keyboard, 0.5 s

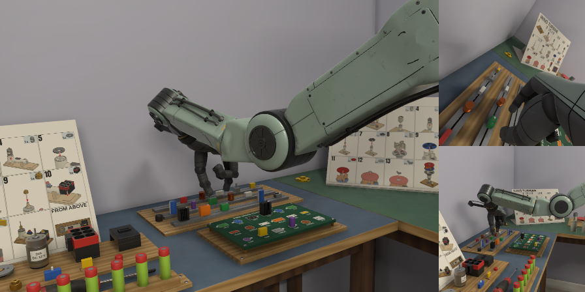R -15 286 992, 5 100 3, 87 -6 49, 17, tips 20 31 149, 20 82 150, 8 53 90, -13 49 79. Base. Camera 1104, -1 18 98, 100 4 0

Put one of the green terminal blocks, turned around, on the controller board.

> a13 f11 w14 e4 x1
